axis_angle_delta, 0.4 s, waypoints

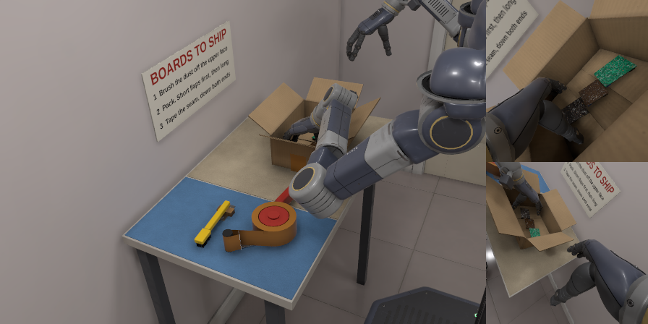R 402 -395 216, 0 0 -100, 82 57 0, 96, tips 15 -12 123, 21 106 124, 4 106 125, -13 107 122, -28 104 102. L 475 -65 38, 2 0 -100, -97 25 -2, 96, tips 15 12 123, 21 -106 124, 4 -106 126, -12 -107 122, -28 -105 102. Base. Camera 14 971 788, 46 -69 -57, -86 -50 -9

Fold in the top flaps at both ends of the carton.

right position: 0.0 0.0 0.0
left position: -0.1 0.5 12.6; rotation: -0.68 -0.18 -0.72 0.7; thumb: 0.0 -0.1 0.0; index: 0.0 0.0 0.0; middle: 0.0 0.1 0.0; little: 0.0 0.0 0.0
base: 0.0 0.0 0.0
